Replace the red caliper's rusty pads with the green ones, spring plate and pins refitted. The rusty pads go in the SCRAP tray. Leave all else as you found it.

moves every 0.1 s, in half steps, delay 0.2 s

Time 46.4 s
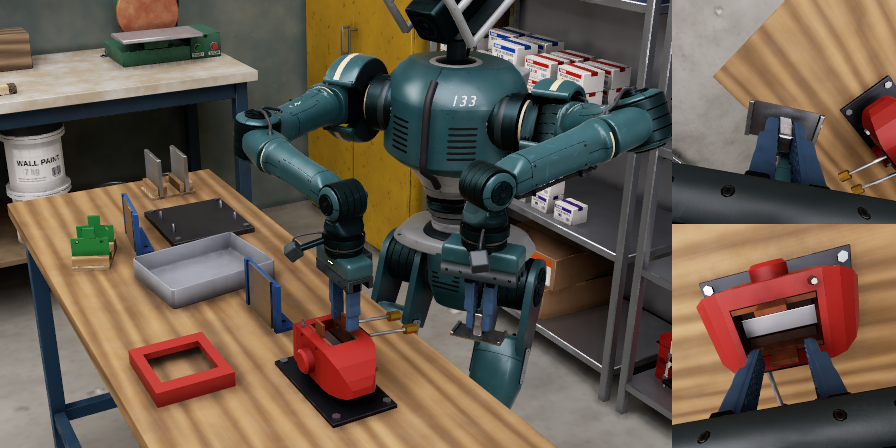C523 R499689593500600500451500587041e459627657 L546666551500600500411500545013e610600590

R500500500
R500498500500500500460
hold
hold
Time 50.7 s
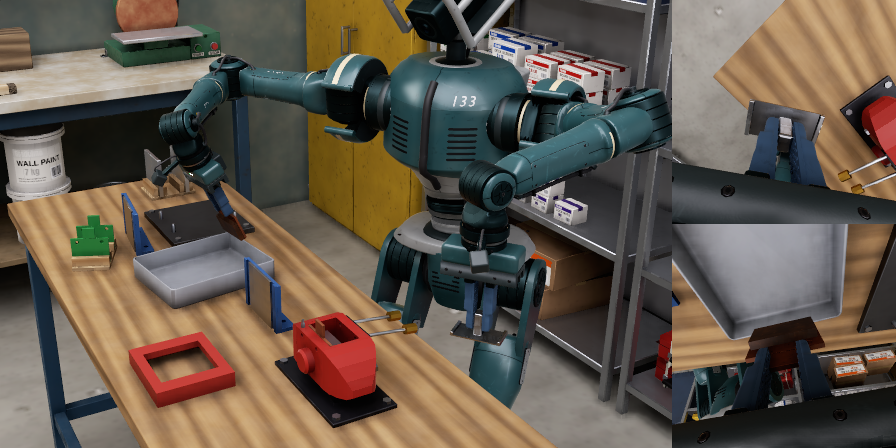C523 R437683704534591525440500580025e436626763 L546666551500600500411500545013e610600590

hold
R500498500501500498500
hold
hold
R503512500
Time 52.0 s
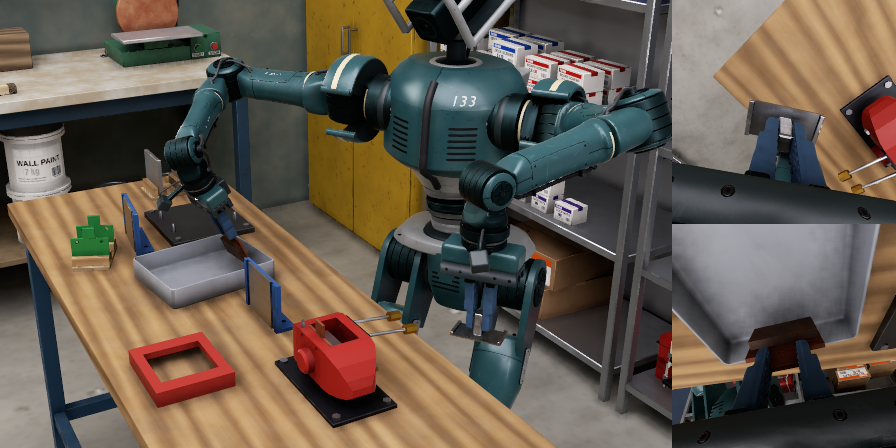C523 R439698704534590525440500580025e435627761 L546666551500600500411500545013e610600590

hold
hold
hold
hold
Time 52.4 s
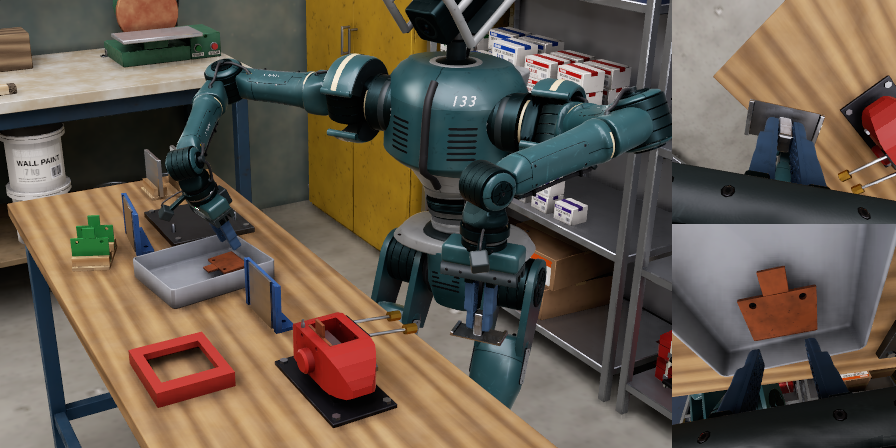C523 R440701704535590526440500580044e434627761 L546666551500600500411500545013e610600590

R500484500498500503500
R500462500495500506500
R498436499493500510500
R495418496490502513500
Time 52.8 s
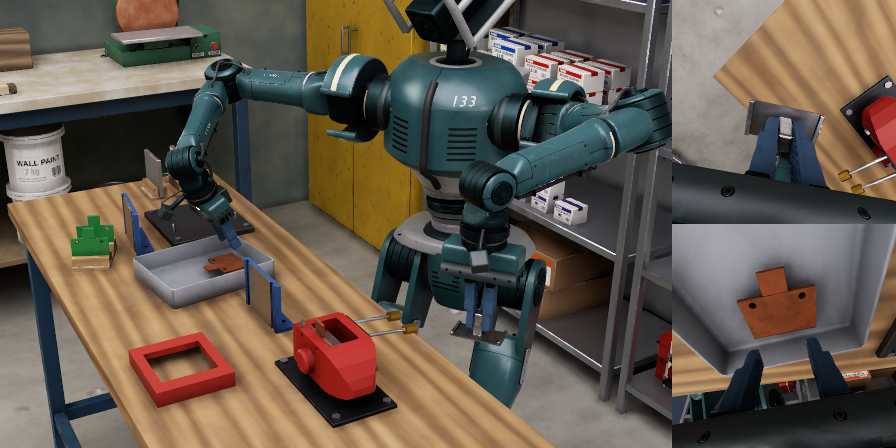C523 R440698704534591525440500580044e436626763 L546666551500600500411500545013e610600590

R481410495489512517500e523502533 Le498500499
R461414498489528517500
R434438500493552515500
R412468500495570514500
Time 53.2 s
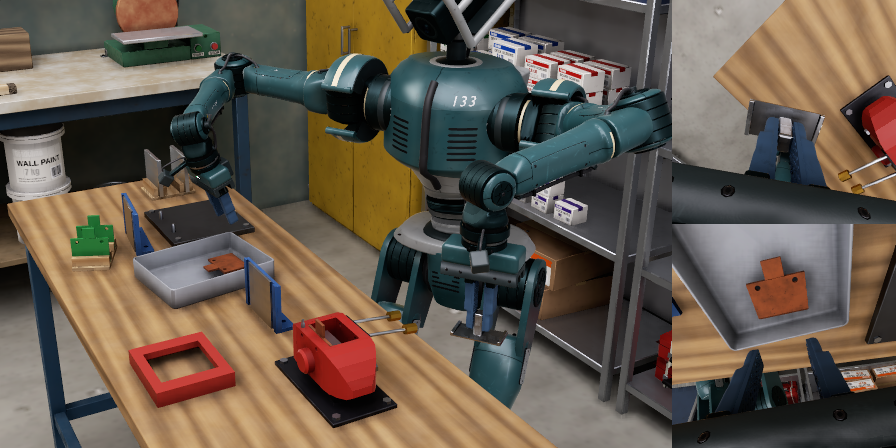C523 R437681703525596516445500584044e440626769 L546666551500600500411500545013e610600590

R397488499497580513500
R390498502499584512503
R389500503501586511500
R389502503501586511500
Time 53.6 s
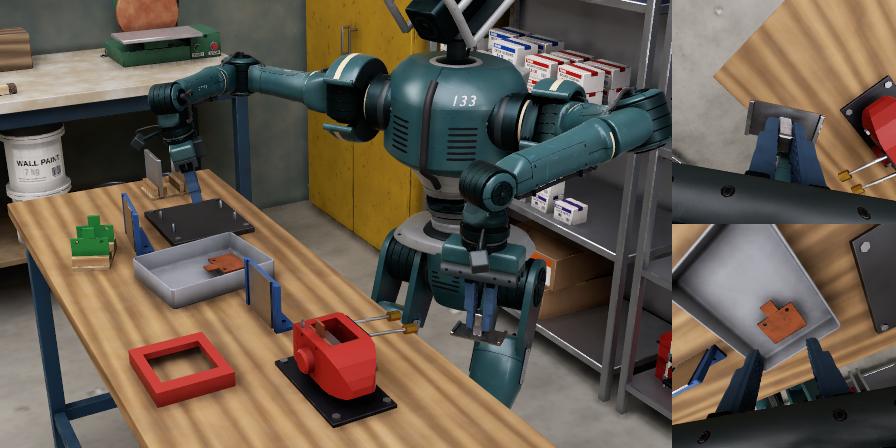C523 R418674703519598501495500600046e441625770 L546666551500600500411500545013e610600590

R389502503504586511500
R389502503506586509500
R390502506508586509500
R390502506508584509503
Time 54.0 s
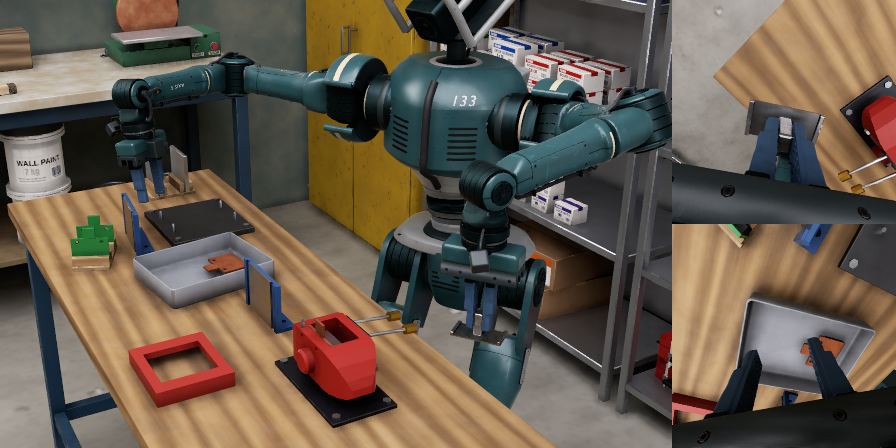C523 R394674703510599494555499583047e436625764 L546666551500600500411500545013e610600590

R395504505510582507500
R404508507511576506500
R422520506509562504500e473498434 Le500500500
R444532505506544502500
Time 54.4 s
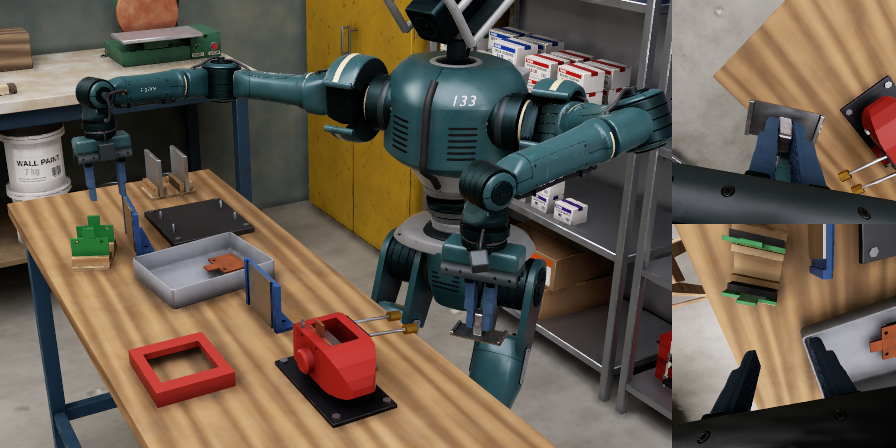C523 R371675704502600497593499536050e429626750 L546666551500600500411500545013e610600590

R469536501503524502500
R489536501
R497522500
hold
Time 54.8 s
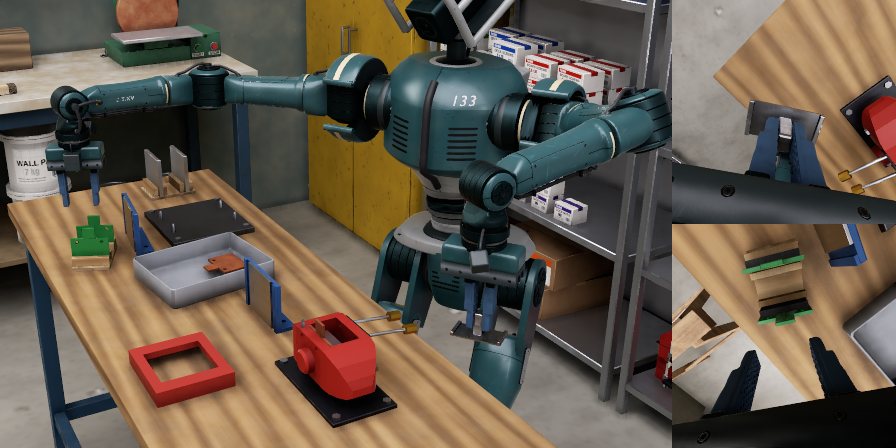C523 R361680705501600500600499510050e427626743 L546666551500600500411500545013e610600590

hold
hold
R504512505500500500496
R507526510500500500492
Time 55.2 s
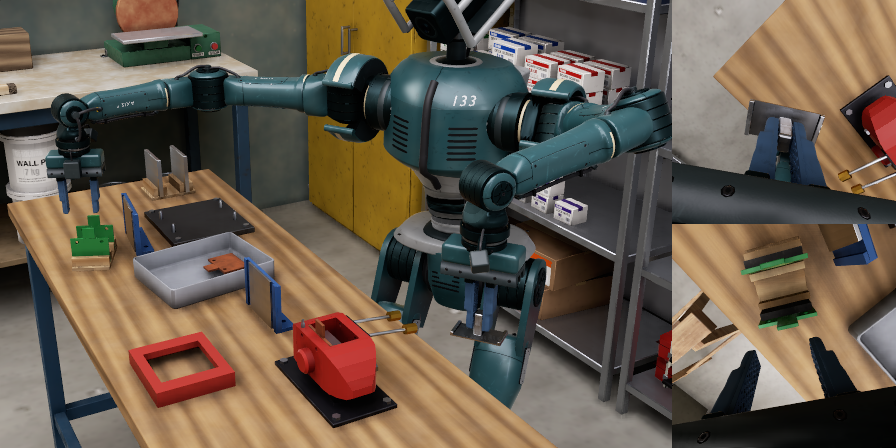C523 R361683705500600500600500509050e427626743 L546666551500600500411500545013e610600590

R508538516
R507544513
R504544508
R502540504502500501500
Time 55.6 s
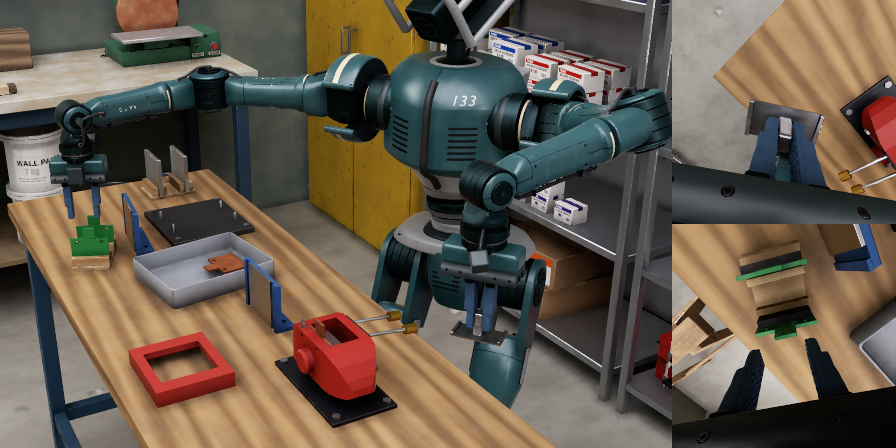C523 R362689707500600500600500509042e428628745 L546666551500600500411500545013e610600590

R502534501
R500528500
R499516502
hold
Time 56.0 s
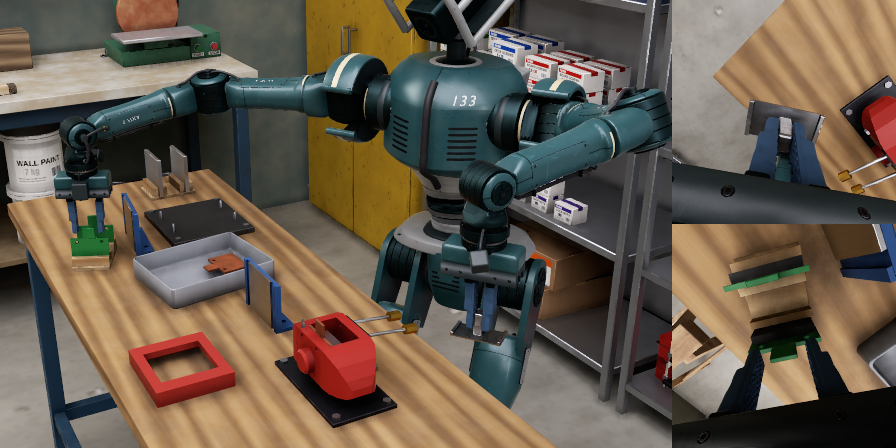C523 R363697708500600501600500509042e428629745 L546666551500600500411500545013e610600590

hold
R500498500500500500460
R500500500500500500460
R500500500500500500463
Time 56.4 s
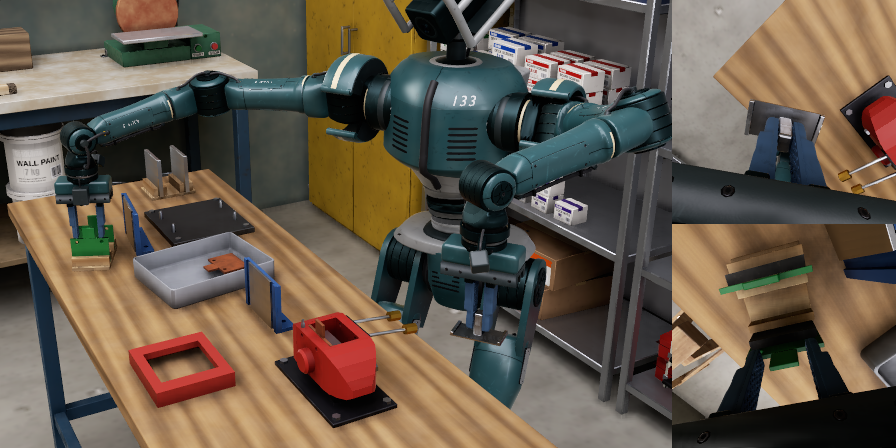C523 R363699708500600501600500509041e428630745 L546666551500600500411500545013e610600590

hold
hold
hold
hold
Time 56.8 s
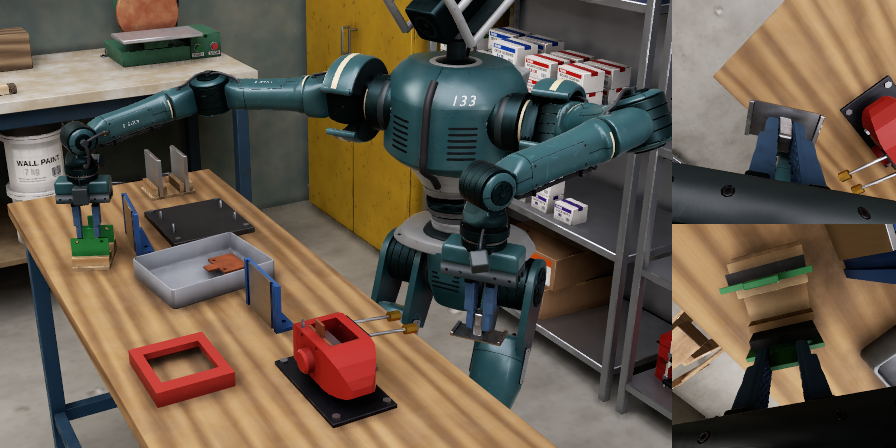C523 R363699708500600501600500509025e428630745 L546666551500600500411500545013e610600590

hold
R501482498
R501462498
R500440500
R500426500
R500412500498500499500
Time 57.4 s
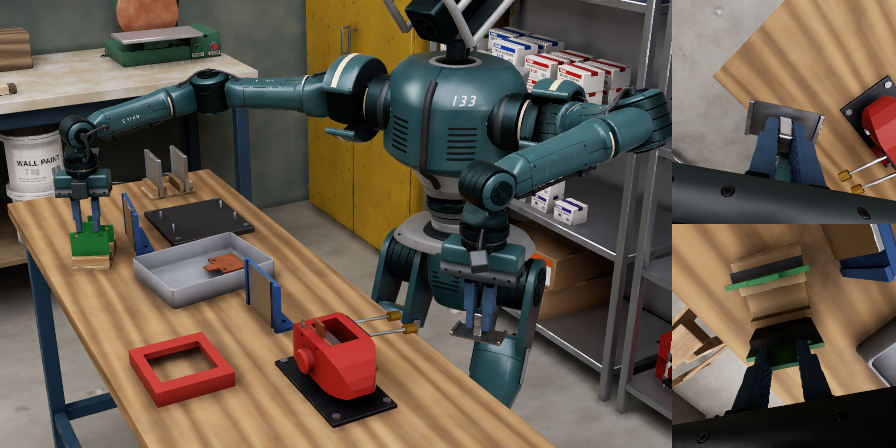C523 R363692708500600501600500510025e428628746 L546666551500600500411500545013e610600590

R502404497
R510402490500496500500
R523406480500490500500
R548430457500478500500
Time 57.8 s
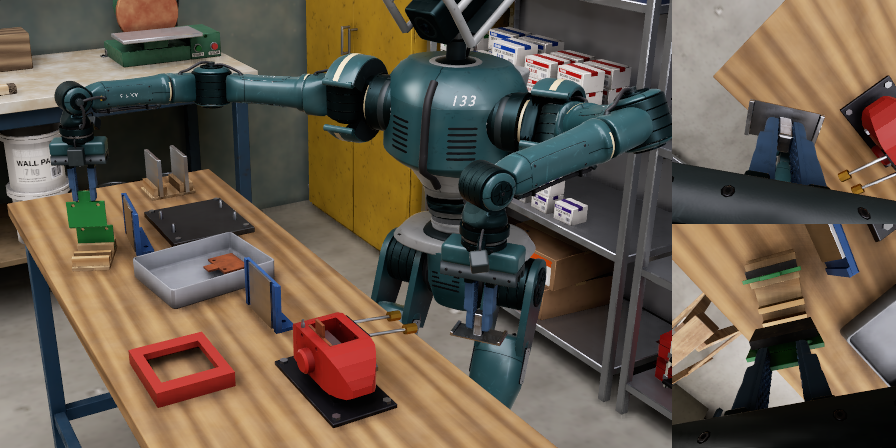C523 R363675708500600500600500510025e428626747 L546666551500600500411500545013e610600590

R573458435500468500500
R588480421500464500500
R593492418500462497500
R595500416500460497500
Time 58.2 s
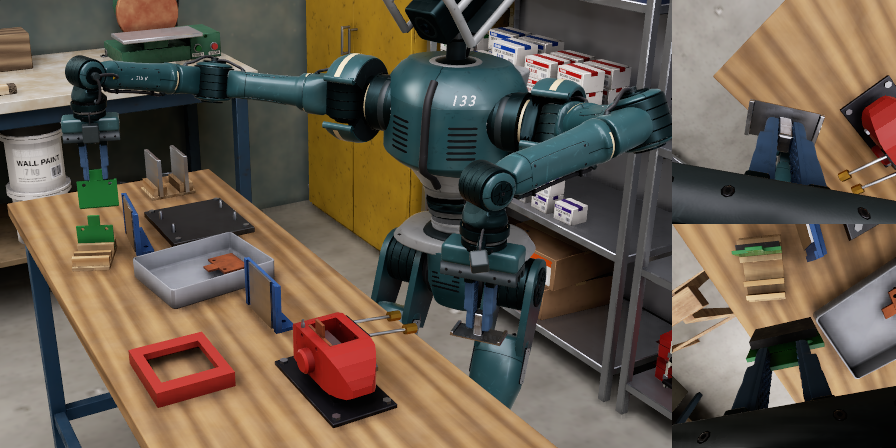C523 R377661696499600501595501531025e429624749 L546666551500600500411500545013e610600590

R596502415498460499500e497494485
R596502415498460499500e494492475
R596500415498460499500e488494463
R596500415501458498500e487496455
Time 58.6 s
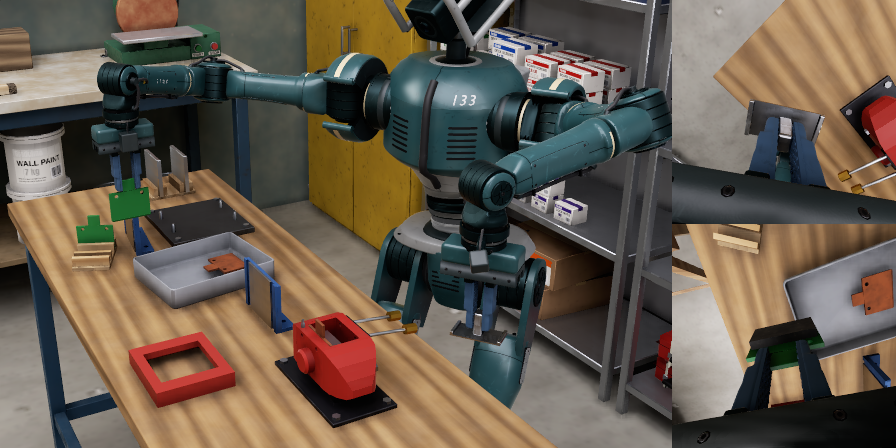C523 R395661681499600501584500554025e428624747 L546666551500600500411500545013e610600590

R596500415501458498500e487490447
R596500417498460499500e488490440
R595498416498462499500e489496429
R593498418498460499500e492496426
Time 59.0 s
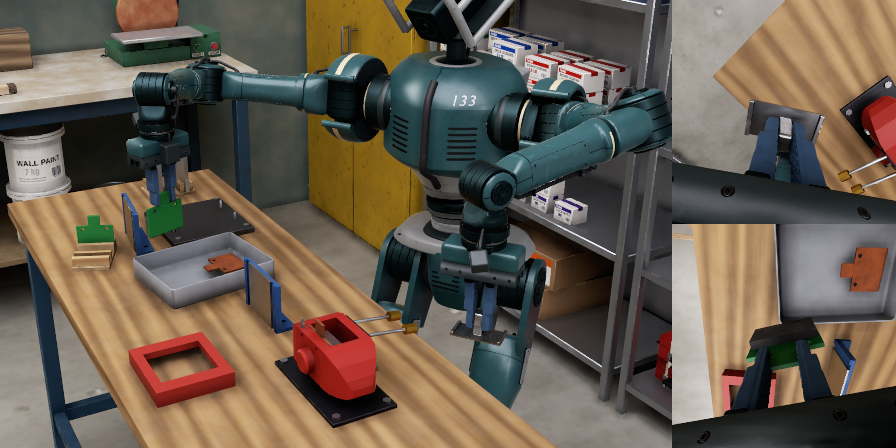C523 R418662661500600501561500579025e425621735 L546666551500600500411500545013e610600590

R593500418500460500500
R593498418500460500500
R596498417500460500500
R595498419498460499500
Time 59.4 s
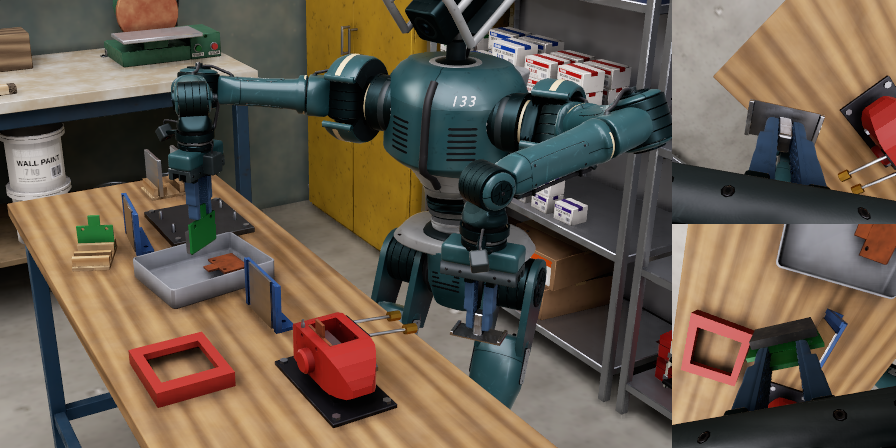C523 R438662644499600501536499593025e424620717 L546666551500600500411500545013e610600590

R593498418498460499500
R593498418498462499500e531492398
R593498418498462499500e538488401
R593500418500460500500e547490403
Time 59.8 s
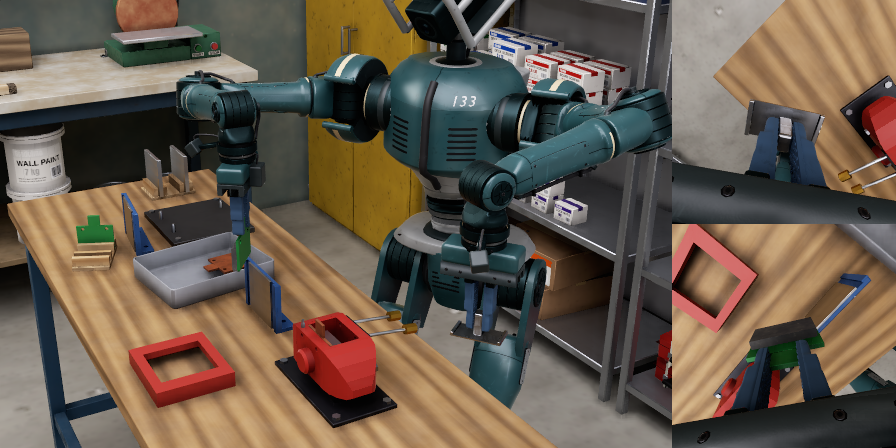C523 R456662629500600501510499599025e427620700 L546666551500600500411500545013e610600590

R595500419500460500500
R595498419498460499500
R592498419498460499500
R586500425498464499500
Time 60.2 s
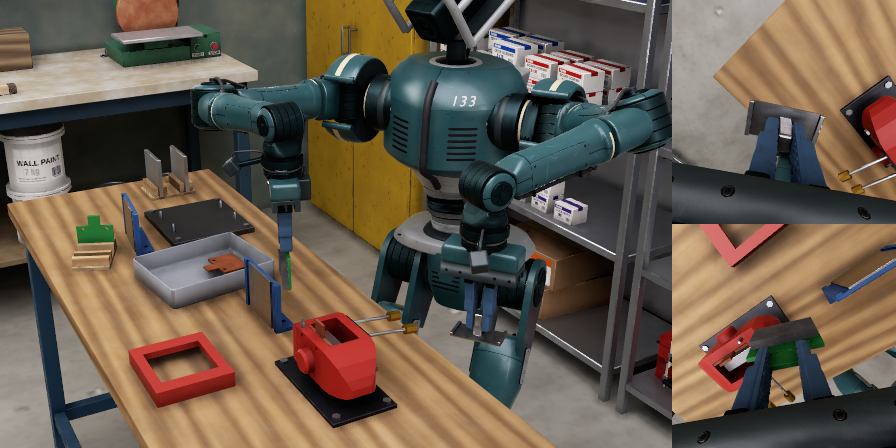C523 R477662611500600501481499598025e438618679 L546666551500600500411500545013e610600590

R578506431498468499500
R560518448497474500500
R540528465499482502500
R518534483500492500500
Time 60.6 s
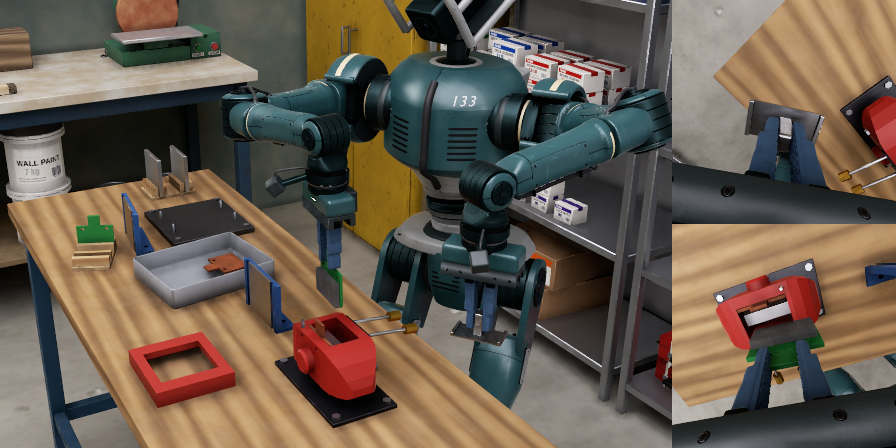C523 R495663596501600501456500590025e454618661 L546666551500600500411500545013e610600590

R504534495
R497522500
hold
hold
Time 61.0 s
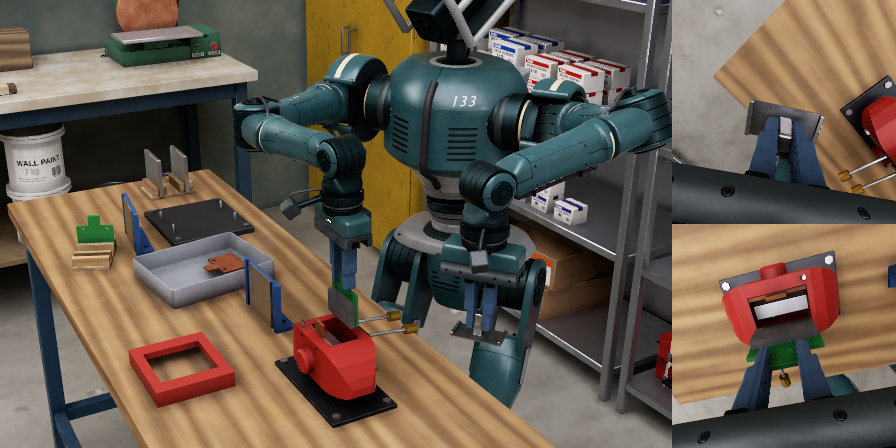C523 R499670593500600501451500587025e459622657 L546666551500600500411500545013e610600590

hold
R500500500
R500504500
R501508498
R501510498500500503500
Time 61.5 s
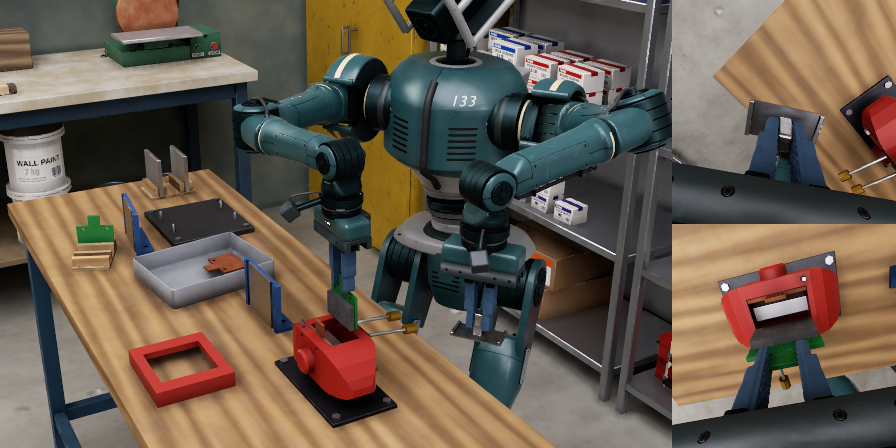C523 R499671593500600500451500587025e459622657 L546666551500600500411500545013e610600590

R502510501
R502510501
R500510500
R500510500
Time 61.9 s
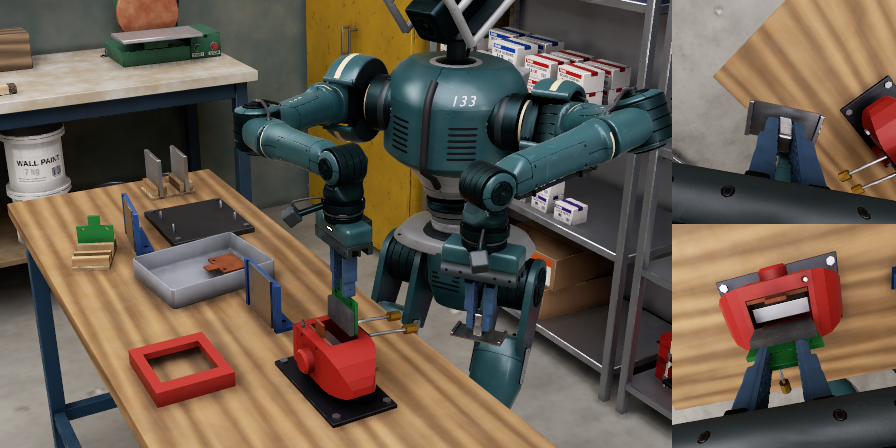C523 R499673593499600501451499587025e459623657 L546666551500600500411500545013e610600590

R502510501
R502510501
R502510501
R503510502
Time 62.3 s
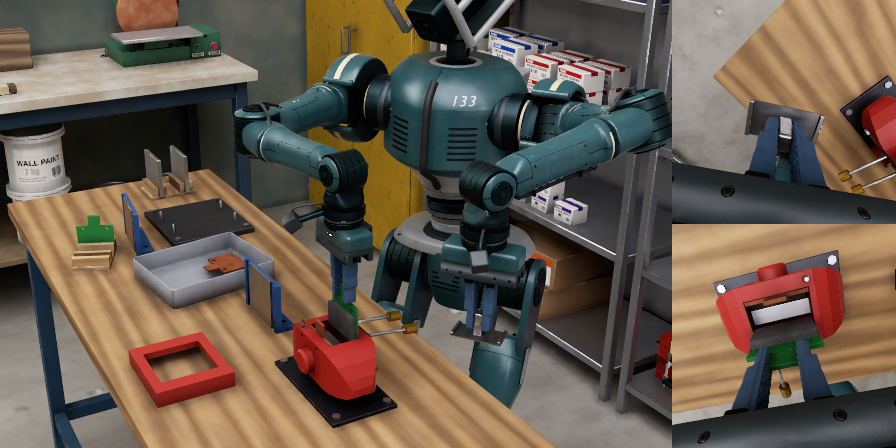C523 R499676593499600501451499587025e459624657 L546666551500600500411500545013e610600590

R503510502
R502508501
R500508500
R500510500
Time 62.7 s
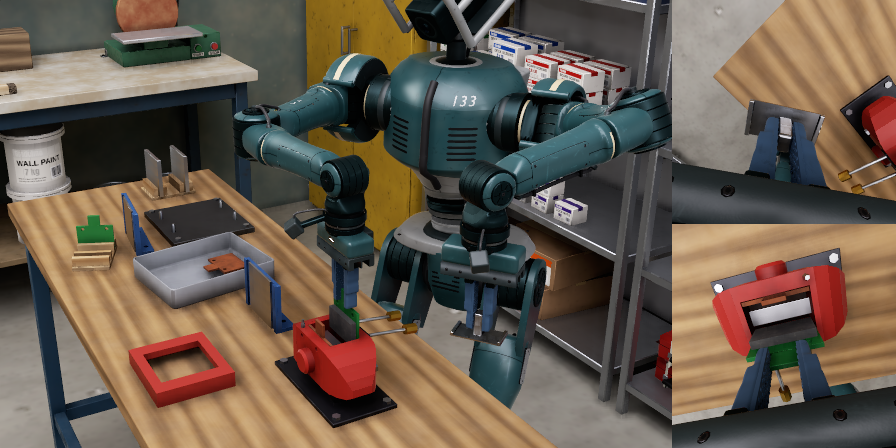C523 R499678593499600500451499587025e459625657 L546666551500600500411500545013e610600590

R500510500
R500510500
R500508500
hold
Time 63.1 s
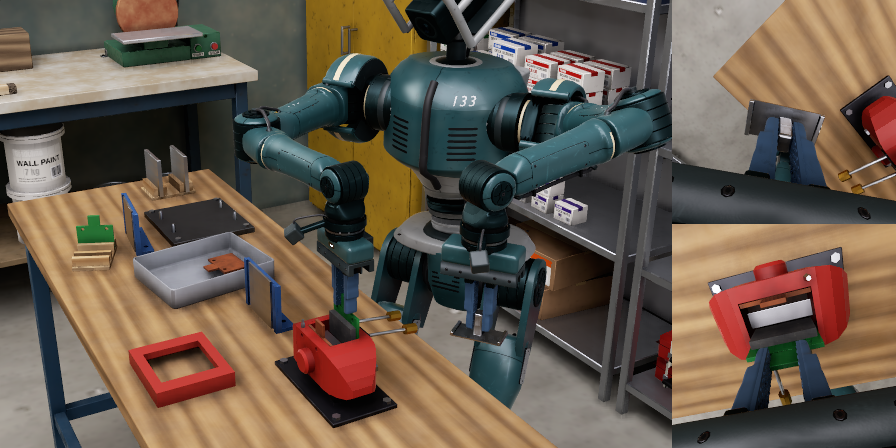C523 R499680593499600501451499587025e459626657 L546666551500600500411500545013e610600590

hold
hold
R500508500
R500518500
R499524502
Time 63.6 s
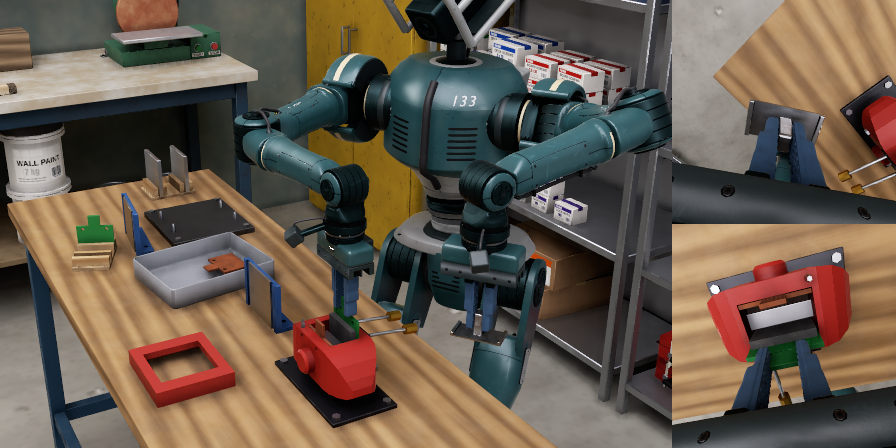C523 R499682593499600500451499587025e459627657 L546666551500600500411500545013e610600590

R499526502
R500524500
R500520500
R500512500
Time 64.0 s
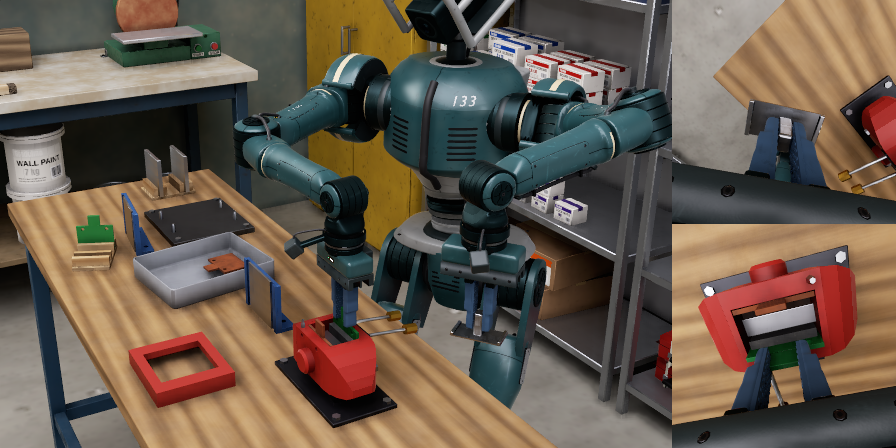C523 R499688593499600501451499587025e459630657 L546666551500600500411500545013e610600590

hold
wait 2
R500498500
hold
hold
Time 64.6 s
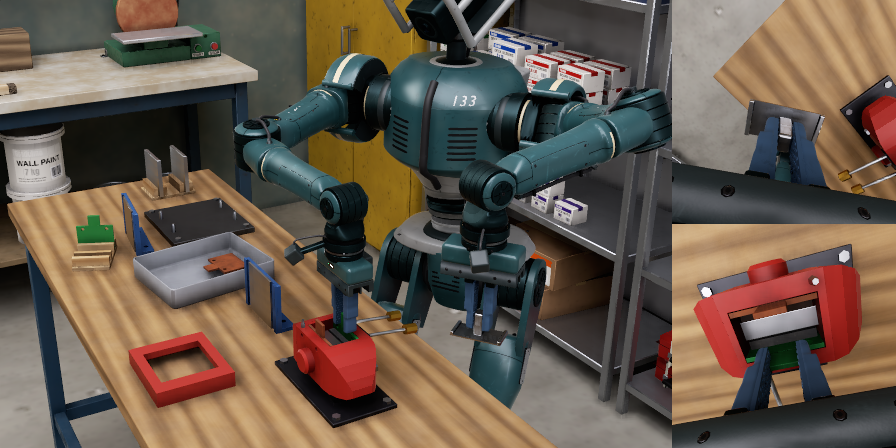C523 R499689593499600500451499587025e459631657 L546666551500600500411500545013e610600590

hold
R500500500500500500517
hold
hold
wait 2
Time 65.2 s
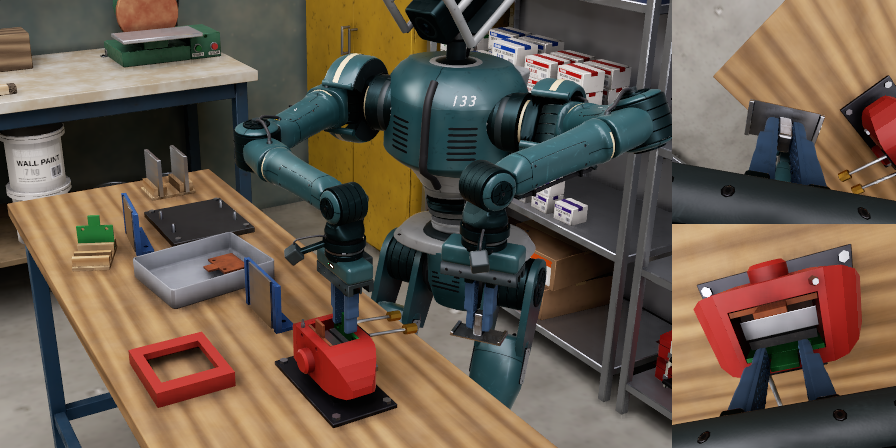C523 R499689593499600500451499587039e459631657 L546666551500600500411500545013e610600590

hold
R497500498
R483496492
R473496487
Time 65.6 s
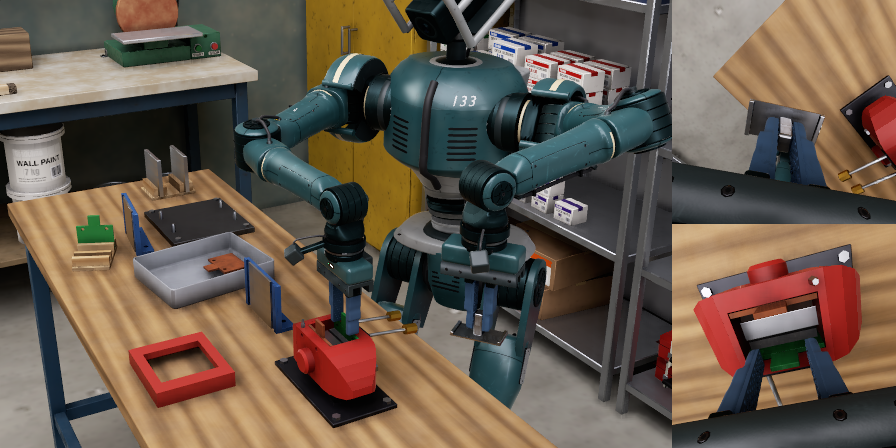C523 R499689593499600500451499587042e459631657 L546666551500600500411500545013e610600590

R462498481
R460502480
R465506483
R476508489
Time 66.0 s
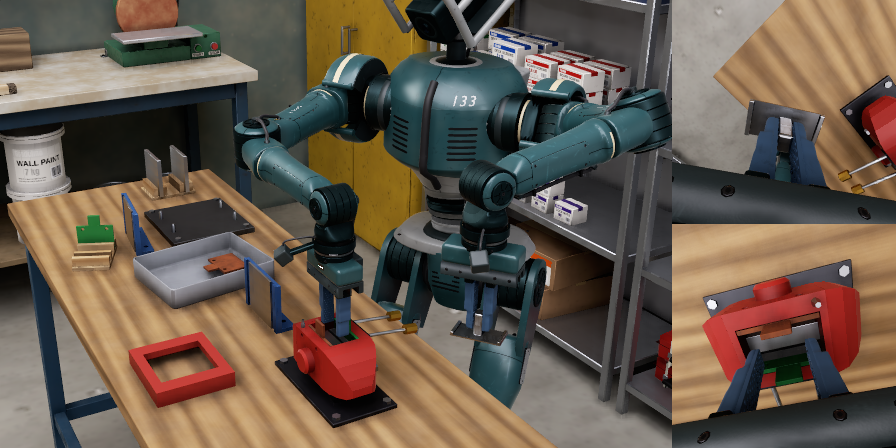C523 R493688590499600501451499587042e459631657 L546666551500600500411500545013e610600590

R488506493
hold
hold
R502500501500500500460
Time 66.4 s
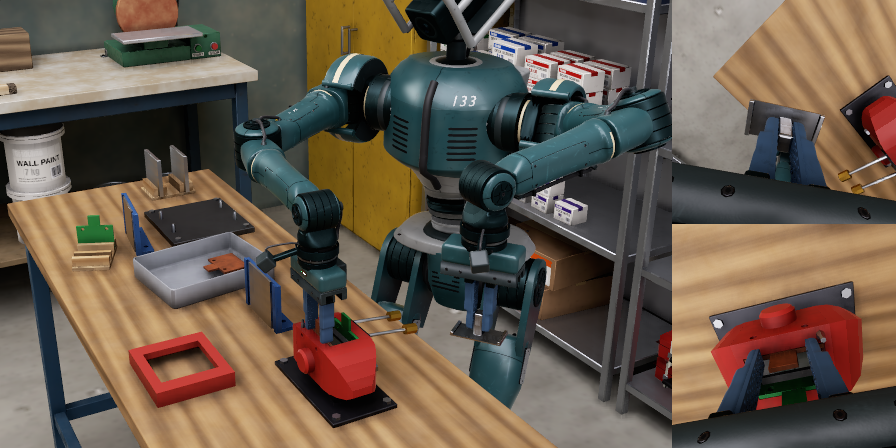C523 R489690587500600501451499587042e460631657 L546666551500600500411500545013e610600590

R500500500500500500460
R500500500500500500460
hold
hold
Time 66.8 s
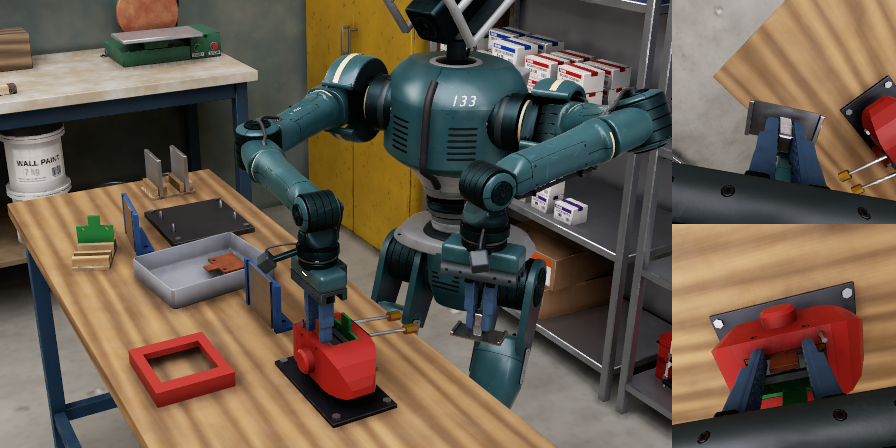C523 R489690587499600501451499587032e460631657 L546666551500600500411500545013e610600590

hold
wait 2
R500480500
R500460500
R500438500
